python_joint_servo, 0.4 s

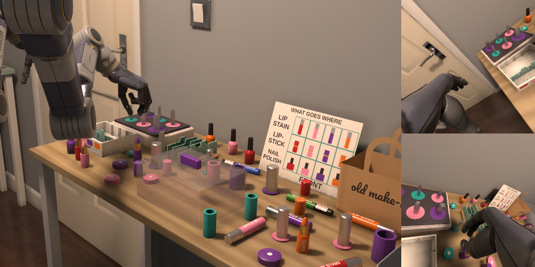R joints -43 35 -6 77 -37 -101 75, 488 47 137, 7 1 -100, 80 -60 5, 12, tips 15 34 124, 24 60 126, 7 60 125, -10 41 66, -22 39 59. L joints 28 17 18 119 22 -107 -35, 382 379 192, 0 0 -100, -100 0 0, 96, tips 15 12 123, 21 -106 124, 4 -106 125, -13 -107 122, -28 -104 102. Torso joints 648. Base. Camera -341 -1016 539, 68 65 -33, 70 -72 2
right.servo_j([-0.742, 0.605, -0.110, 1.343, -0.638, -1.770, 1.307])
right.gripper.move(0.012)
right.move_thumb(0.015, 0.034, 0.124)
right.move_index(0.024, 0.060, 0.126)
right.move_middle(0.007, 0.060, 0.125)
right.move_ring(-0.010, 0.041, 0.066)
right.move_little(-0.022, 0.039, 0.059)
left.servo_j([0.493, 0.289, 0.316, 2.077, 0.382, -1.864, -0.614])
left.gripper.move(0.096)
left.move_thumb(0.015, 0.012, 0.123)
left.move_index(0.021, -0.106, 0.124)
left.move_middle(0.004, -0.106, 0.125)
left.move_ring(-0.013, -0.107, 0.122)
left.move_little(-0.028, -0.104, 0.102)
torso.move(0.648)
base.move(0.000, 0.000, 0.000)

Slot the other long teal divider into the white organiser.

right.servo_j([-0.674, 0.662, -0.032, 1.258, -0.693, -1.864, 1.440])
right.move_index(0.023, 0.060, 0.126)
right.move_middle(0.006, 0.060, 0.125)
right.move_little(-0.021, 0.039, 0.059)
